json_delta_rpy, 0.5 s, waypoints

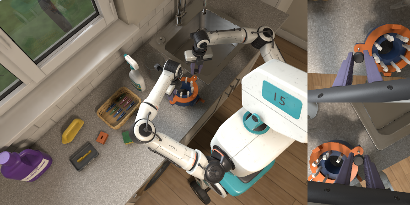R 479 -83 159, 0 0 -100, -50 -86 0, 25. L 444 110 158, 0 0 -100, 38 -93 0, 25. Base. Camera 39 439 1211, 37 -20 -91, -60 -79 -8

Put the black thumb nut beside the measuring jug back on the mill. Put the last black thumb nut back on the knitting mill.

{"right": {"position": {"x": -0.1, "y": 0.0, "z": -32.5}, "rotation": {"roll": 0.0, "pitch": 0.0, "yaw": 1.8}, "grip": 0.00}, "left": {"position": {"x": -0.5, "y": -0.6, "z": -31.7}, "rotation": {"roll": -0.1, "pitch": -0.2, "yaw": 0.0}, "grip": 0.00}}
